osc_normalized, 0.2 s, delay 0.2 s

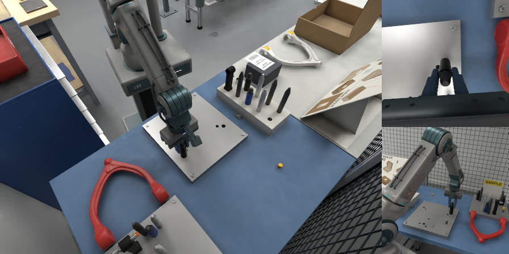R 588 -42 91, 1 0 -100, 21 -98 0, 24. Camera 934 -162 711, -53 24 -81, 47 88 -4

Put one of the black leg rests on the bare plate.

[0.000, 0.000, -0.012, 0.000, 0.000, 0.000, 1.00]
